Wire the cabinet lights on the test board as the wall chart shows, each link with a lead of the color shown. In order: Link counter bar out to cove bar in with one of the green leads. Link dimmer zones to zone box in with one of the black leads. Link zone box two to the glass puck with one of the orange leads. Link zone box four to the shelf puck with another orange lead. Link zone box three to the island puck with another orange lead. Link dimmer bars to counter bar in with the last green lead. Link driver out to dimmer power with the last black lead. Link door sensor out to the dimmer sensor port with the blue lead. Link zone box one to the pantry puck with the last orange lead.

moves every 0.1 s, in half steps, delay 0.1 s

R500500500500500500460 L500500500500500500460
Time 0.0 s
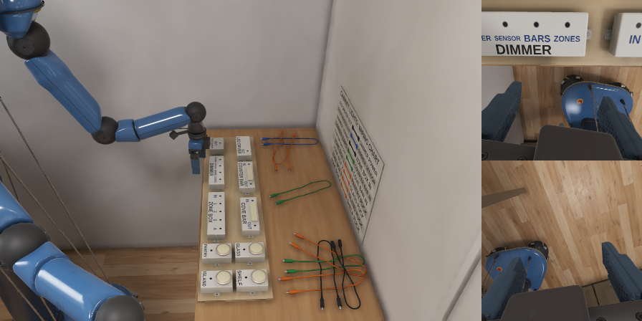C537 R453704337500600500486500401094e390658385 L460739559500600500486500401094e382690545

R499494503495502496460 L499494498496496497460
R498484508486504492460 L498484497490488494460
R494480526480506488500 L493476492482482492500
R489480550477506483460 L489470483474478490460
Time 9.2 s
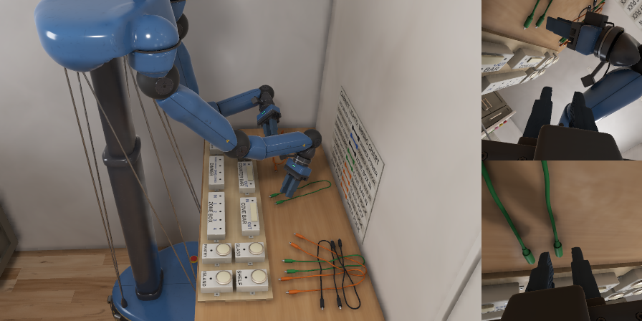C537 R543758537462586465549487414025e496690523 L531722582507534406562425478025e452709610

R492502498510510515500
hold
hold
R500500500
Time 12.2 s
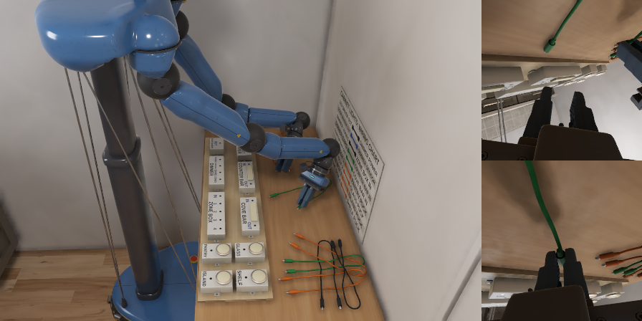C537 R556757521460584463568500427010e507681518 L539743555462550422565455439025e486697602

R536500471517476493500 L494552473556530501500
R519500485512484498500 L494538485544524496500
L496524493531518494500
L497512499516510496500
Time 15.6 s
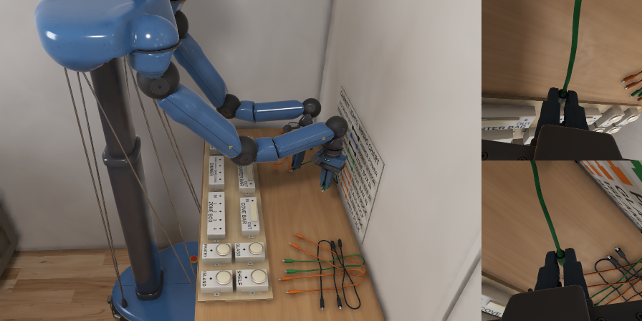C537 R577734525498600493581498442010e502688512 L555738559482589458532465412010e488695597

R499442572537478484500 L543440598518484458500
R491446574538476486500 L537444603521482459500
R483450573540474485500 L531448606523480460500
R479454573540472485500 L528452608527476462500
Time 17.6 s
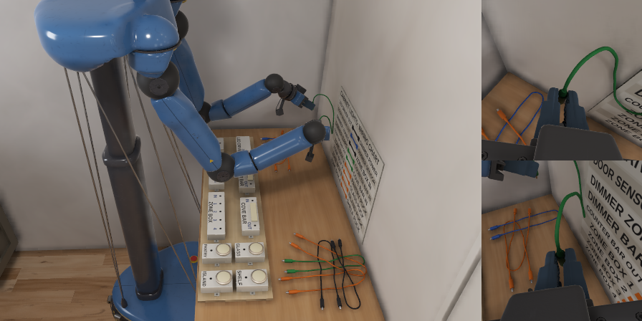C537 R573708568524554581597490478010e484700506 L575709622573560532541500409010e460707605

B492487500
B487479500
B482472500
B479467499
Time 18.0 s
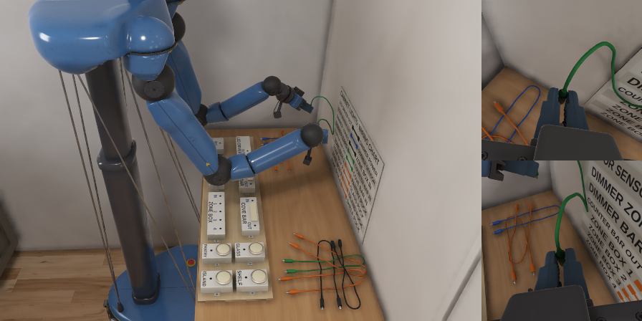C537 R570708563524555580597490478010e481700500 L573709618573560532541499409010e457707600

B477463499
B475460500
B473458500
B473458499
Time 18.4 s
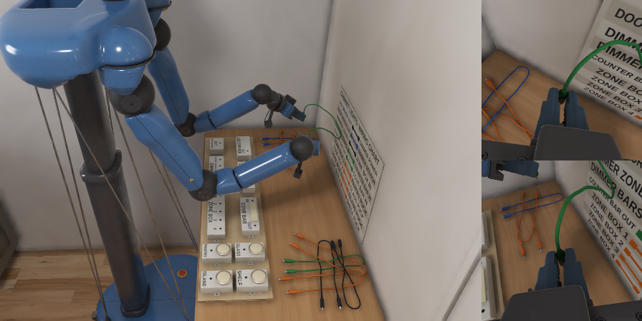C537 R560708545524554581597490478010e471700484 L563709600573560532541500409010e448707583

B474459499
B475460500
B477464500
B480469500
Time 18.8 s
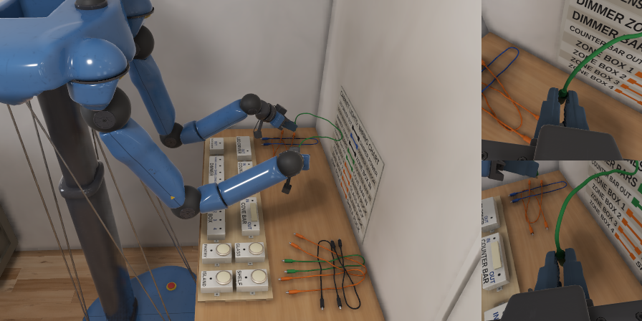C537 R548708524524554581597490478010e461700464 L551709578573560532540500409010e437707564

B484474500
B488481500
B493489499
B497495499
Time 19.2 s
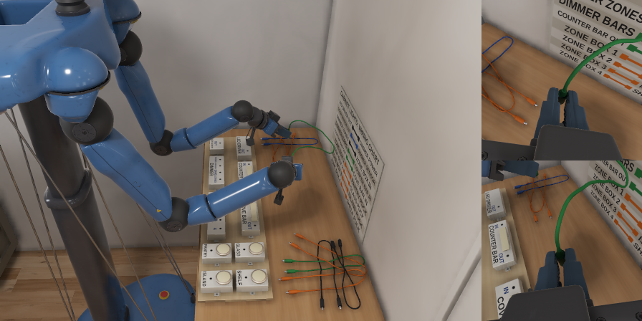C537 R542707513524554581597490478010e454700452 L545708568573560532540500409010e430707552

hold
L502502503
hold
hold
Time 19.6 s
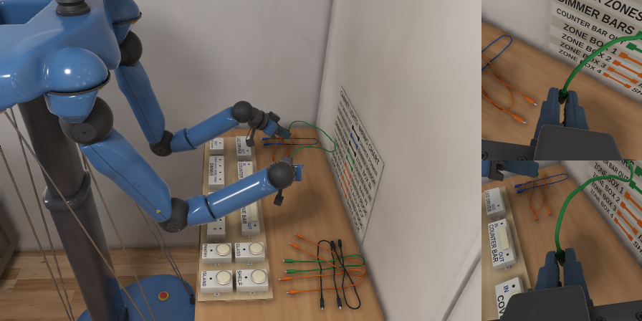C537 R542708513524554580597490478010e453700451 L545709567573560532540500408010e429707551

hold
hold
hold
hold
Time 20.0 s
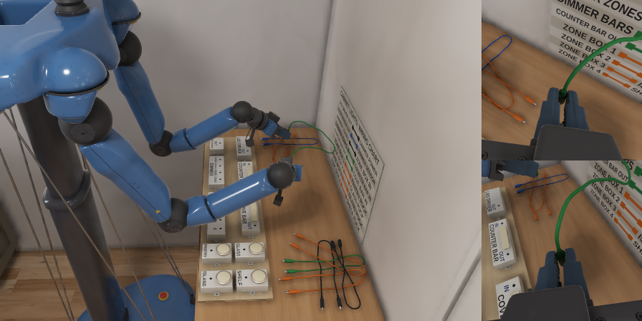C537 R542708512524554580597490478010e453700451 L544709567573560532540500408010e429707550

hold
hold
hold
hold
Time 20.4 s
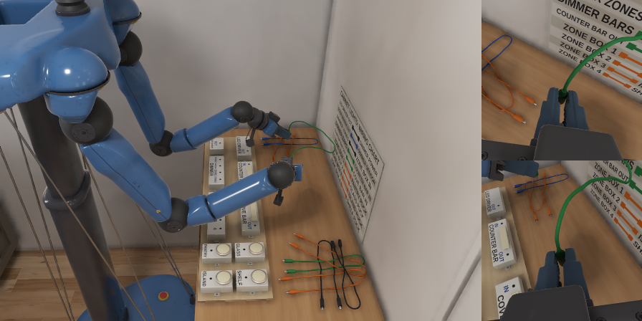C537 R542708513524554580597490478010e453700451 L545709567573560532540500408010e429707551

R497522502498502501500 L496522497500498500500
R492546507497502504500 L490548494499496503500
R476562515498500505500 L471562484
R461572524498498505500 L450570475
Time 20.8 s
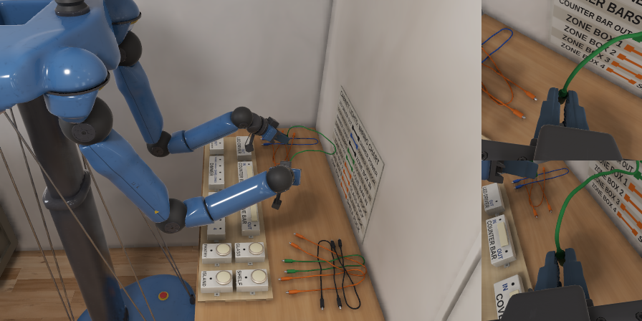C537 R541714514524556580597492477010e451701451 L543716566572561533542500409010e427708550

R444570531501494506500 L433568466498500501500
R431564536501492506500 L420560460498502501500
R426562539501490506500 L416558460499504503500
R425562537501490506500 L418558463499506503500
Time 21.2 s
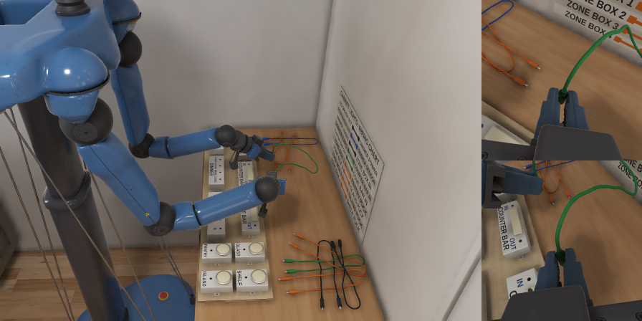C537 R528730521517556581598496482010e442705452 L527731558572562532541500409010e410710551

R434562530500492504500 L429560471499504503500
R445560521499494503500 L440562478499504503500
R463550511499498503500 L456554488
R477540504 L474540494499502503500
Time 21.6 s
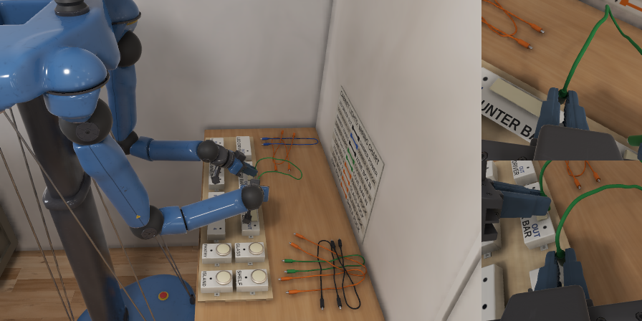C537 R514743527511557581599500487010e433707451 L512744552571564530538500408010e395709555

R488520500498500501500 L489520497
L497506499
hold
hold
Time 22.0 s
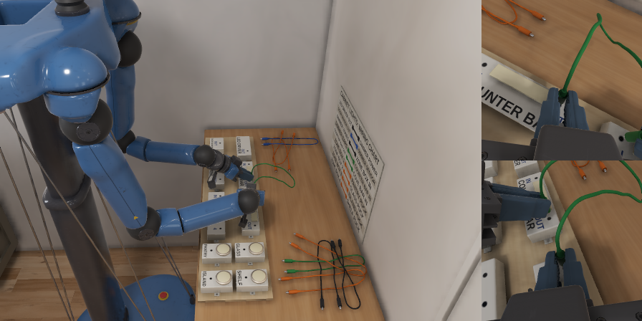C537 R512747527511558581599500487010e431708451 L510748552571564529538500407010e391708556

R500500500
hold
hold
hold
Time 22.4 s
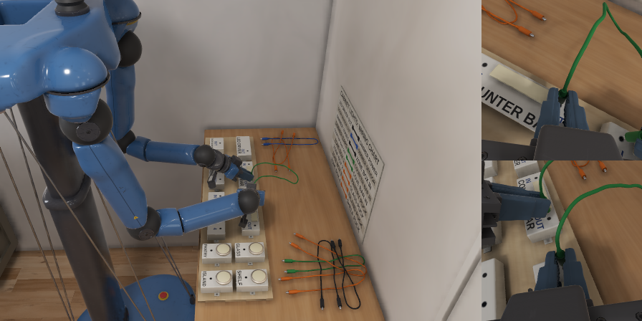C537 R512747527511558581599500487010e431708451 L510748552571564529538500407010e391708556

hold
hold
hold
hold
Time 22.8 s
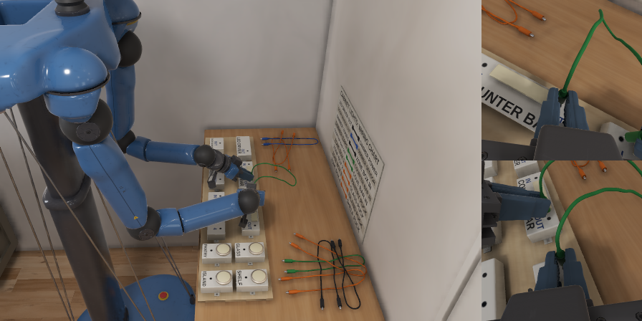C537 R512747527511558581599500487010e431708451 L510748552571564529538500407010e391708556

hold
hold
hold
R499504498 L499506498
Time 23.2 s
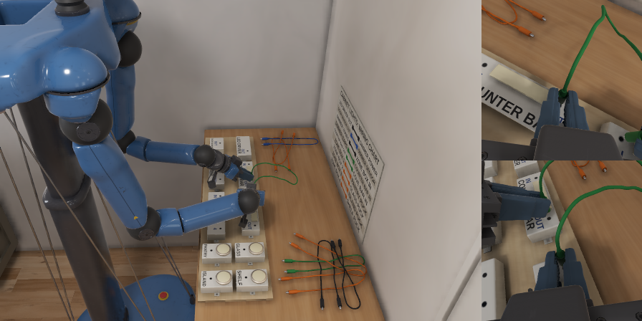C537 R512747527511558581599500487010e431708451 L510748552571564529538500407010e391708556

R499508498502500499500 L496510497
R499512498 L496512497
R499514498 L499514498
R499514498498500501500 L498516501498498501500
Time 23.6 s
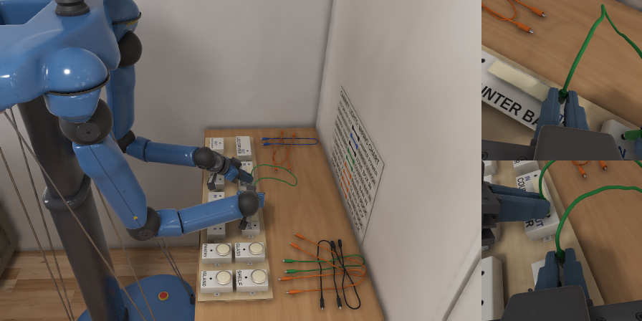C537 R512750527511557581599500487010e431708450 L510750551571564529538500407010e391708556

R498516497 L497518502497498504500
R500522496497500502500 L497524502
R500528496 L497528502
R498526497494498501500 L497528502499500507500
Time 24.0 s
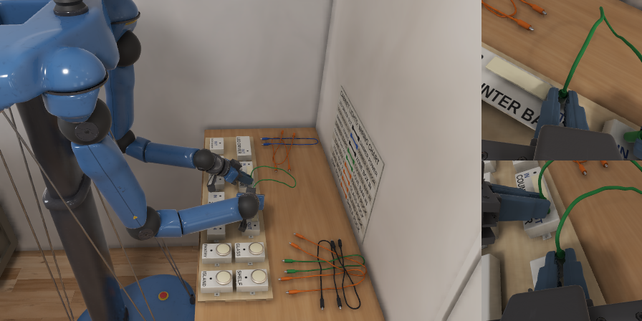C537 R511751527511556582599500487010e431708451 L509752551571564529538499408010e392708556

R498520497
hold
R498516497495500503500
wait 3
R499506498497500502500 L499508503498500505500
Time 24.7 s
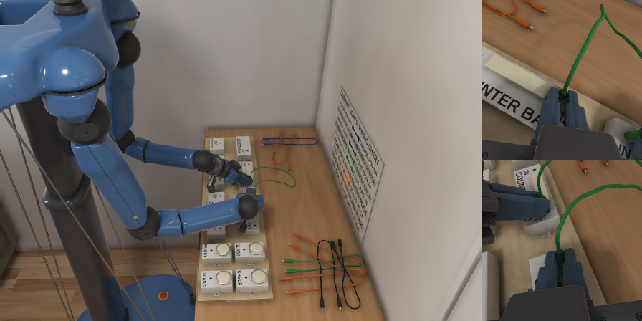C537 R511752527511557582599500487010e432708451 L509752551571564529538500408010e392708556

R501498502498500501500 L501500502499500503500
R501496502 L503498501
hold
hold
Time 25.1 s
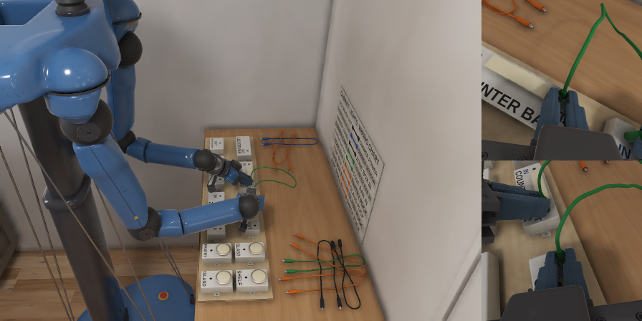C537 R511752527510558581599500487010e431708451 L510752551570565529538500408010e391708556

hold
hold
R500500500500500500500
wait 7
R500500500500500500510 L500498500501500497510
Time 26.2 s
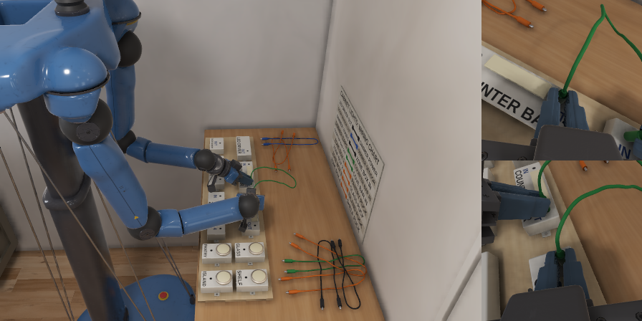C537 R511752527510558581599500487010e432708451 L510752551570565529538500408010e392708556

R500500500500500500509 L500498500501500497509
hold
hold
hold
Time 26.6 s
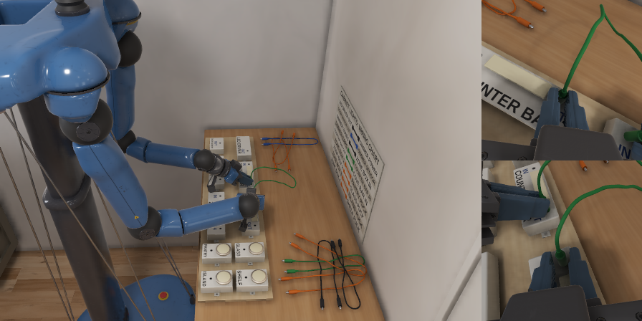C537 R512752527510558581599500487019e432708451 L510752551571564529538500408017e392708556

hold
R499496494 L495498498
R496486472496498500500 L474486490499498503500
R493472451495500503500 L455472481501502506500
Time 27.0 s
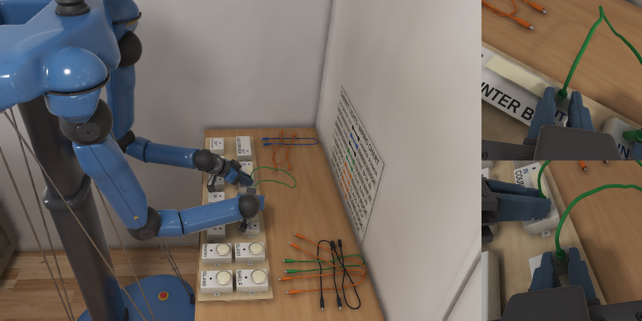C537 R511752525510559580599500488019e431708451 L509752551571565529538500408019e391708556

R493460447506510515500 L452458479512512509500
R495454450517520530500 L463448484526524513500
R504454457520530544500 L485450490537538521500
R513458461518536554506 L503456494544546526506
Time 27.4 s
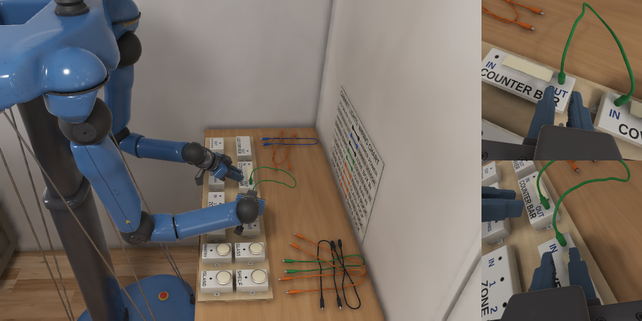C537 R510743514510555583596517478019e427709447 L500742547569567529525515404019e386707560

R521462459518538557500 L516460496547548527500
R526466451516540558500 L521464497545550528500
R532468443515542556500 L526466497544550526500
R534470438517542555500 L530468497544552526500
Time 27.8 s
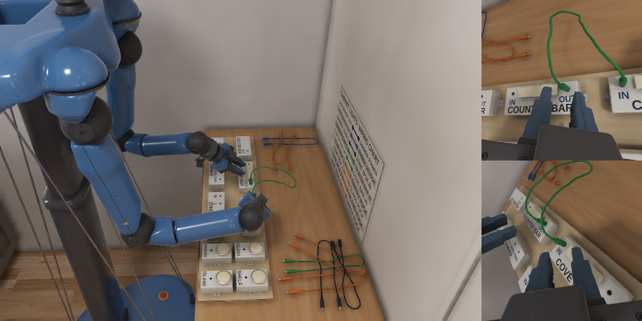C537 R515735504513549586569558457025e428709445 L503733546565571527483548414025e391708558

R537472434517544555500 L532472496542554527500
R539474430517544555500 L535476497540554526500
R538478429517544552500 L535478497540554526500
R537480427517544552500 L535482497539556524500
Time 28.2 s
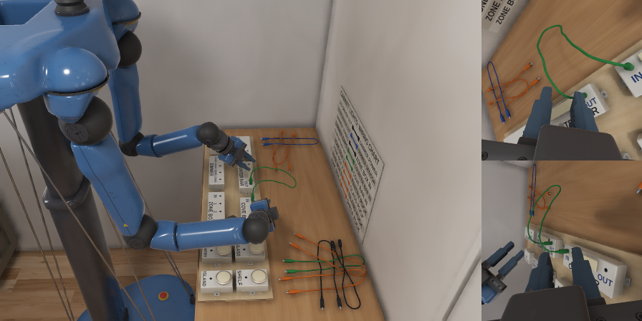C537 R524728488522545586522584450025e431708443 L511727545561575524443563448025e401710553

R536482425520544553500 L533484498537558525500
R535484423522544552500 L533486498535558526500
R532486425522542552500 L533488498533560523500
R530488426525542553500 L531490499533560523500
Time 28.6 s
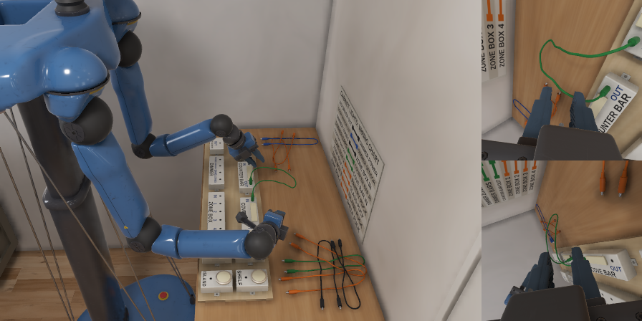C537 R532725471533543584472589465025e434707439 L518724545555581520418557497025e413710550

R528488432526542552500 L529490498531560524500
R526492435526540552500 L527492499529562523500
R525494443527540553500 L522494499528564521500
R523494451529538552500 L518496499526564522500
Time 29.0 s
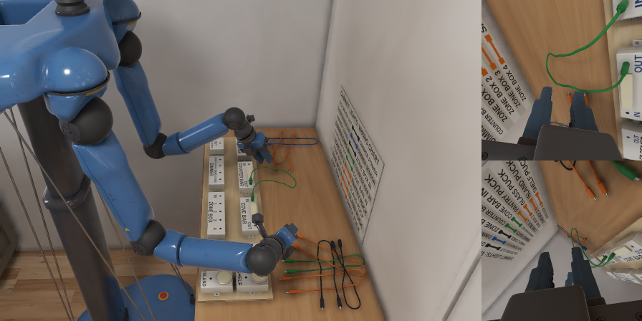C537 R538723456542542581432573498025e437706435 L525722544549586514420537548025e424708548

R519494460531536551500 L515498498523564521500
R517494468531532551500 L513496499522564520500
R510498481530526550500 L507496501519560517500
R506498490527520540500 L503498501514548513500
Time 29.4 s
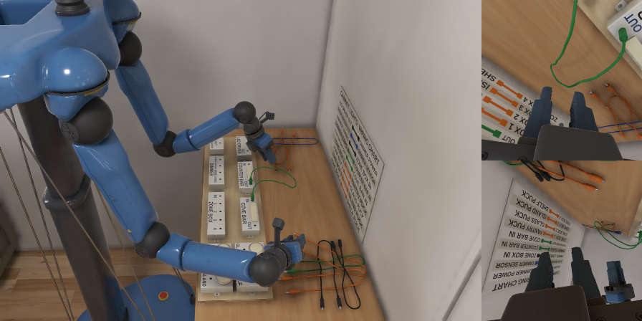C537 R542722448546541579413537531025e441705432 L528722544540591508450515585025e433706548

R503500496514512522500 L501500502508526507500
hold
R498498501
hold
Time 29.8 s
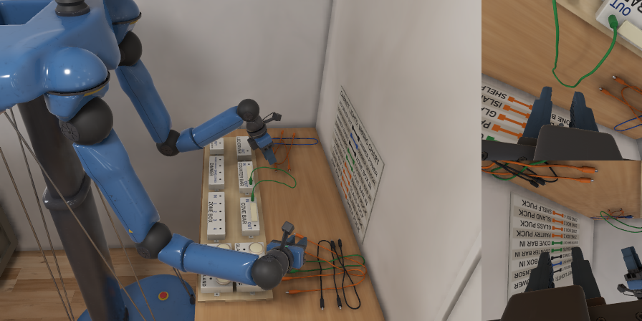C537 R543722447546540579411521541025e442704431 L528722544537593506464508593025e436705548

hold
hold
B502499502
B507497506
B515495512
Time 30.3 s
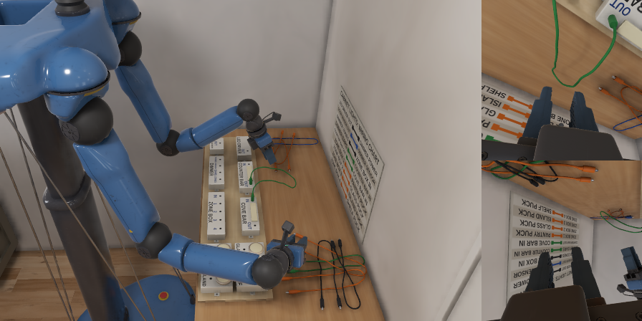C537 R543721448546540579411521540025e442704431 L528722545537592506464508593025e436705548

B521492518
B526490523
B530489526
B532489527
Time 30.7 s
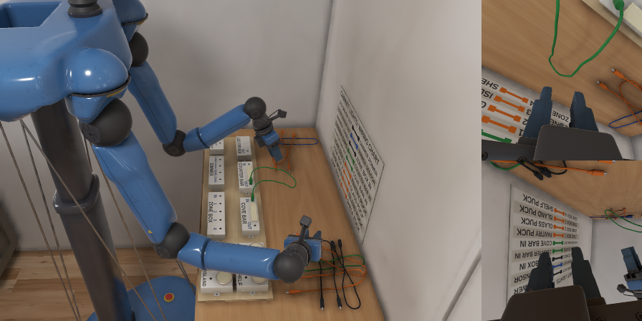C537 R553721453542540581409521536025e454704431 L534722549537592508459508591025e442705548

B531489527
B529490526
B525491522
B519493517
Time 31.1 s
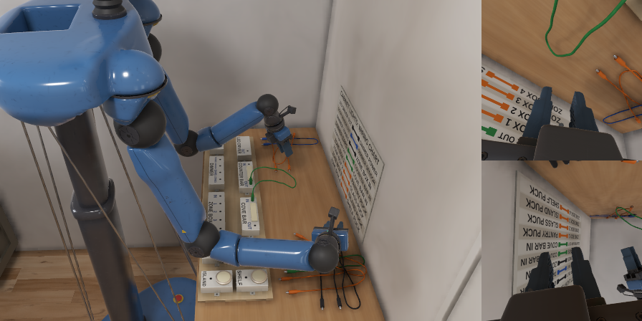C537 R573722463534540585406521527025e474704433 L545722557536593512451508587025e452705548

B513495512
hold
hold
R493496499
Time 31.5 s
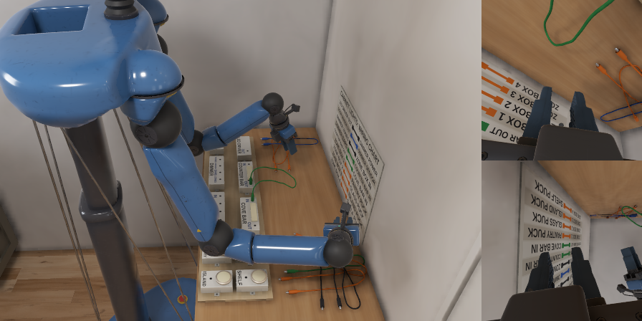C537 R579722467531541586405521525025e482704434 L548722560535593513449508585025e456705548

hold
hold
hold
R507516505495492507500
